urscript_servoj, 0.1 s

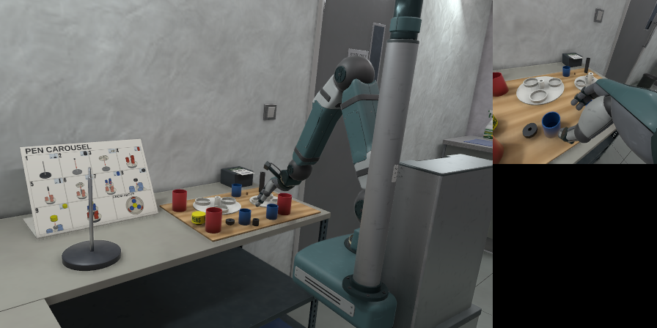R joints 7 19 134 -23 49, 571 -25 105, 41 41 -82, 72 -69 1, 52, tips 15 13 124, 21 80 125, 4 80 125. Torso joints 622. Camera -502 788 564, 80 -55 -24, -55 -83 7
servoj([0.1188, 0.3309, 2.3411, -0.4009, 0.8577])
rq_move(117)
set_thumb([0.015, 0.013, 0.124])
set_index([0.021, 0.080, 0.125])
set_middle([0.004, 0.080, 0.125])
set_torso([0.622])

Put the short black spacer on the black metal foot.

servoj([0.1443, 0.3989, 2.3727, -0.4868, 0.8576])
rq_move(118)
set_thumb([0.015, 0.013, 0.125])
